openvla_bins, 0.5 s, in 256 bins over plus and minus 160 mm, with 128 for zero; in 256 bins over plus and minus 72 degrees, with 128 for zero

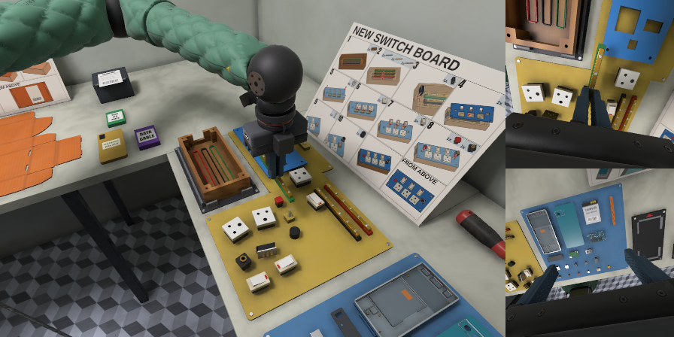R 265 153 190, 5 74 67, 42 59 -69, 110. L 47 5 595, 6 74 67, 92 -29 24, 6. Base. Camera 489, -6 -74 -67

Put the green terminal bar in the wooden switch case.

128 128 128 128 128 128 255 50 85 185 127 126 125 0 128 128 128
